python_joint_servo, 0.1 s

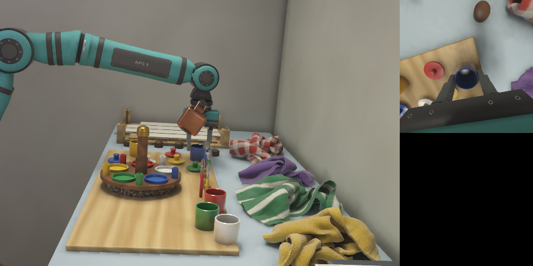R joints -12 18 82 0 80 102, 821 165 55, 0 0 -100, 100 0 0, 49. Camera 797 -1296 428, 2 98 -22, 100 0 7
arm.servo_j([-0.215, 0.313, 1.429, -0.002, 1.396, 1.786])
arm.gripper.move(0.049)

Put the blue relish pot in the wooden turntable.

arm.servo_j([-0.215, 0.313, 1.418, -0.002, 1.409, 1.786])
arm.gripper.move(0.040)
